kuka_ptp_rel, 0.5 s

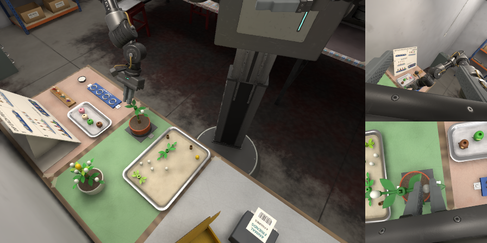R joints 71 95 -126 133 -12 -48 -69, 290 -501 179, 44 -16 -88, -33 -95 0, 13. L joints 95 23 -51 144 -47 -24 -33, 325 -76 693, 14 -99 -7, -95 -16 27, 110. Torso joints 906. Camera 827 -96 865, -57 -16 -80, -28 96 0

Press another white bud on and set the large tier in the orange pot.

R: PTP_REL {A1 -18.29, A2 -10.07, A3 3.06, A4 -9.26, A5 21.02, A6 1.05, A7 -7.42}
R: GRIP(0.0)
L: PTP_REL {A1 0.07, A2 -0.01, A3 -0.05, A4 0.27, A5 -0.05, A6 -0.23, A7 0.21}
SET_torso({t1 0.9})
